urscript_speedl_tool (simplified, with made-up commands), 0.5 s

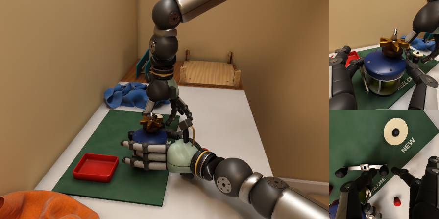R 2 403 726, 0 100 0, 83 0 55, 31, tips 0 -25 145, 23 94 136, 0 24 146, -23 91 137. L -23 377 591, -73 8 68, 68 0 73, 80, tips 0 52 145, 23 -77 145, 0 -46 147, -23 -77 145. Base. Camera 447, 1 44 90, 100 -3 0

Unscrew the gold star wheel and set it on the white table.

right: speedl(in_tool([-0.001, -0.002, -0.069, 0.00, 0.00, 0.00]), a=5)
right: rq_move(168)
right: set_thumb([0.000, -0.013, 0.000])
right: set_index([0.000, 0.014, -0.010])
right: set_middle([0.000, 0.014, 0.000])
right: set_ring([0.000, 0.010, -0.008])
left: speedl(in_tool([0.000, 0.000, 0.000, 0.00, 0.00, 0.00]), a=5)
left: rq_move(124)
left: set_thumb([0.000, 0.000, 0.000])
left: set_index([0.000, 0.000, 0.000])
left: set_middle([0.000, 0.000, 0.000])
left: set_ring([0.000, 0.000, 0.000])
set_base([0.000, 0.000, 0.000])
